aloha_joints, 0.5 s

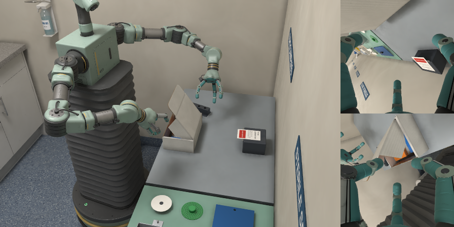R joints 81 64 -92 116 -89 45 2, 476 -166 229, 23 69 -68, -81 -25 -53, 56, tips 0 -36 147, 31 18 147, -31 18 147. L joints 77 45 -86 74 -74 63 86, 613 177 191, 17 -70 -69, 7 71 -70, 127, tips 0 72 146, 62 -36 147, -62 -36 147. Torso joints 438. Base. Camera 1066 -1308 1191, -35 74 -58, 92 40 -4
[1.340, 0.780, -1.508, 1.287, -1.291, 1.106, 1.498, 0.90, 0.000, 0.072, 0.146, 0.062, -0.036, 0.147, -0.062, -0.036, 0.147, 1.409, 1.109, -1.603, 2.028, -1.553, 0.792, 0.038, 0.39, 0.000, -0.036, 0.147, 0.031, 0.018, 0.147, -0.031, 0.018, 0.147, 0.438, 0.000, 0.000, 0.000]

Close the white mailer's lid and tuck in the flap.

[1.339, 0.770, -1.508, 1.269, -1.289, 1.113, 1.489, 0.90, 0.000, 0.071, 0.147, 0.063, -0.036, 0.147, -0.062, -0.036, 0.147, 1.406, 1.102, -1.602, 2.014, -1.546, 0.794, 0.028, 0.40, 0.000, -0.036, 0.147, 0.031, 0.017, 0.147, -0.032, 0.018, 0.147, 0.438, -0.012, 0.014, -0.084]
